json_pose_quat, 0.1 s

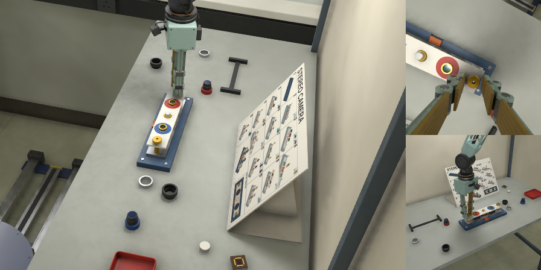R 641 435 894, 0 0 -100, -30 95 0, 36. Base. Camera 889 -829 1851, -9 74 -67, 98 19 8
{"arm": {"position": [0.641, 0.435, 0.894], "rotation": [0.000, 0.154, -0.988, 0.002], "gripper": 0.036}, "base": [0.000, 0.000, 0.000]}

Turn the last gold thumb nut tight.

{"arm": {"rotation": [0.000, 0.184, -0.983, 0.002], "gripper": 0.000}}
